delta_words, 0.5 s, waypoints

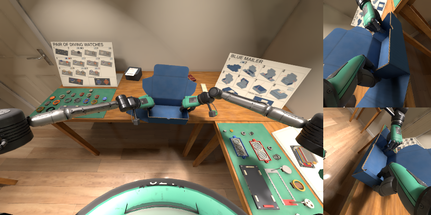R 148 527 431, -5 97 22, -99 -8 10, 3, tips 14 35 125, 17 59 123, 6 46 60, -10 43 56, -22 42 51. L -75 520 453, 0 91 42, -90 19 -40, 0, tips 14 -39 124, 17 -51 124, 6 -45 63, -10 -43 56, -22 -42 51. Base. Head 0 48. Camera 1449, 0 75 66, 100 0 0

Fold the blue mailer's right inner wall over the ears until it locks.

R right 6 down 22 near 2 tipnear 1 tipleft 1 close 3t503517495i500498499m500499503r500500500l500500500 L right 1 down 3 away 3 tipaway 0t516470485i505522487m500500500r500500500l500500500 B500500500
